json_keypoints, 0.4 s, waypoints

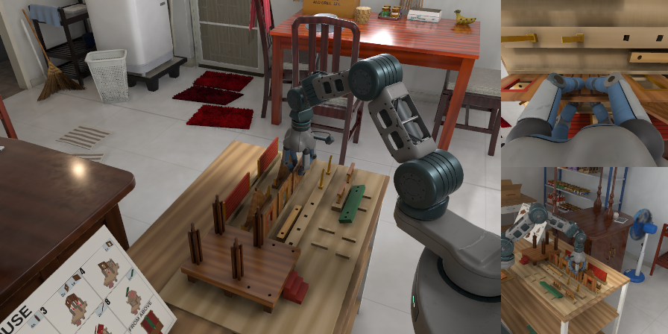R 565 -341 91, 0 0 -100, 75 66 0, 8, tips 0 -13 157, 14 0 156, 0 13 157, -14 0 157. Base. Camera 290 747 870, 31 -76 -57, -93 -37 -2
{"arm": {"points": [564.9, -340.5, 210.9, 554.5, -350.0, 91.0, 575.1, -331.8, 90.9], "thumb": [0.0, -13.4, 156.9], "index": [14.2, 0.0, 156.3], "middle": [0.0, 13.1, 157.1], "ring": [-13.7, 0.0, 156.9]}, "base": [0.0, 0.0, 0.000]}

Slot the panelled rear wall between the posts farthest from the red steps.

{"arm": {"points": [572.2, -334.5, 256.9, 564.2, -341.0, 136.9, 580.0, -328.8, 136.9], "thumb": [0.0, 0.6, 148.3], "index": [-5.6, 0.0, 144.1], "middle": [0.0, -8.5, 143.6], "ring": [8.0, 0.0, 143.5]}, "base": [0.1, 0.0, 0.000]}
